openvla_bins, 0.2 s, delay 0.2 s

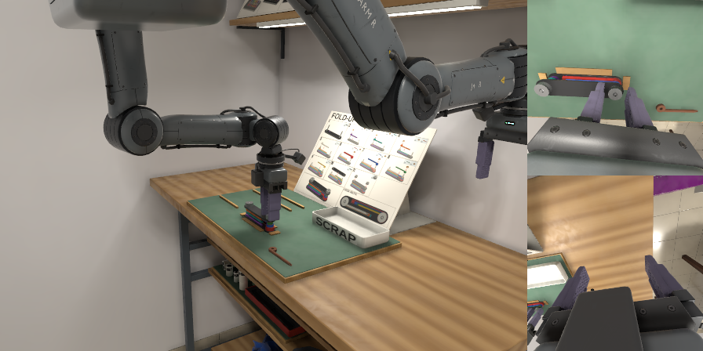R 465 6 813, 0 96 28, 51 24 -83, 94. L 17 94 1081, 0 96 28, 38 26 -89, 35. Base. Camera 452, 0 -96 -28

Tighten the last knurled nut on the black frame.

128 128 128 128 128 128 255 128 128 128 129 46 105 95 128 128 128
